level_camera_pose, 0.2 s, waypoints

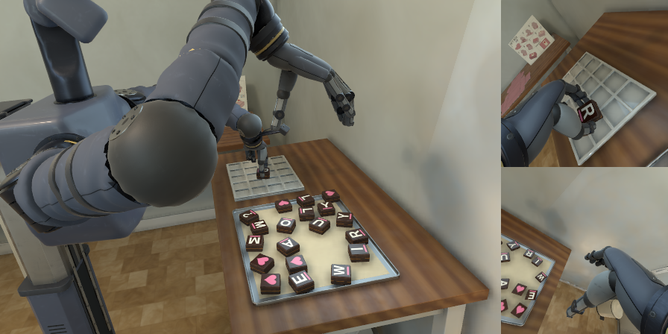R 82 194 606, 0 100 0, 100 0 5, 96, tips 15 -12 123, 21 106 124, 4 106 125, -13 107 122, -28 104 102. L -12 525 1137, 0 100 0, -8 0 -100, 38, tips 16 -20 124, 24 -73 125, 7 -73 125, -10 -41 61, -22 -40 55. Camera 601, -4 41 91, 99 10 0
R521548402500600500600500505096t500500500i500500500m500500500r500500500l500500500 L497631534500600500492500400038t500500500i500500500m500500500r500500500l500500500

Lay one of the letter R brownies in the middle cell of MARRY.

R520548401 L492632548500600501505501400023t500497500i500502499m500501500r500501501
